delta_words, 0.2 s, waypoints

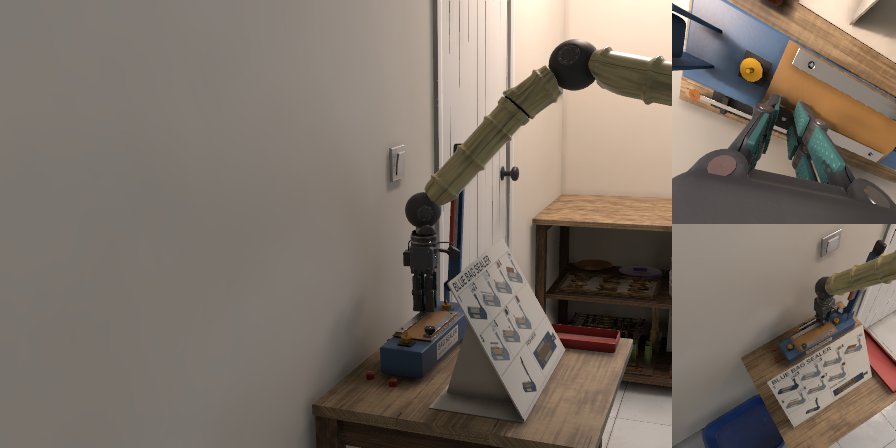R 199 590 1951, 1 100 1, -29 1 -96, 20. Base. Camera 691, -1 19 98, 100 3 0

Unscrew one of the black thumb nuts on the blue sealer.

R down 1 tipnear 1 cw 8 open 11 B500500500
